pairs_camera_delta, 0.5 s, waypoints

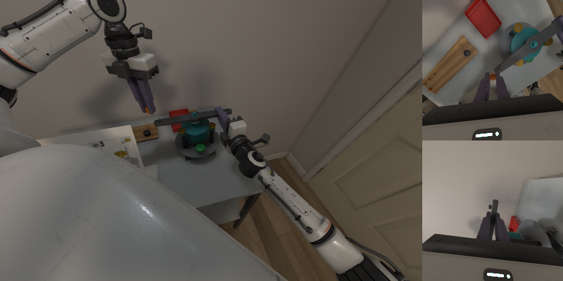R 30 -114 561, -33 -70 63, 0 67 74, 13. L -213 -108 478, -1 67 74, 96 20 -17, 17. Base. Head 35 48. Camera 1362, 0 -67 -74

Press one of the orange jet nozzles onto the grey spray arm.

R: position x=+0 y=+0 z=+0 grip=-13 | L: position x=+25 y=-1 z=-5 rotation rx=-0.1 ry=+0.3 rz=-0.2 grip=-10 | base forward=+0 left=+0 turn_left=+0.0 | head pan=-0.1 tilt=+0.0
